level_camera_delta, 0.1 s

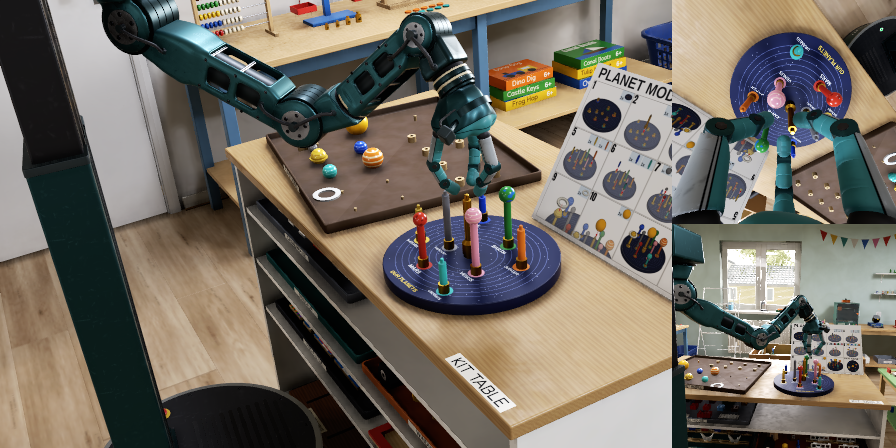R 138 581 1205, 1 100 0, -60 1 80, 27, tips 0 -23 152, 19 11 151, -19 11 152. Base. Camera 755, -6 46 89, 99 12 0

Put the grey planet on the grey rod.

R493495552498486497502t500499501i502501501m498501501 B500500500
